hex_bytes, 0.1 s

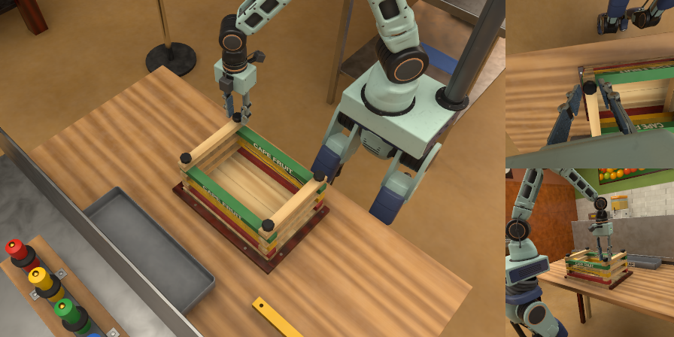R -52 974 887, 0 100 0, 82 0 -58, 41. Base. Camera 1154, -1 81 58, 100 1 0

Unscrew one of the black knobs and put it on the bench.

8017FB7FF7FD7FD857FEF800800800
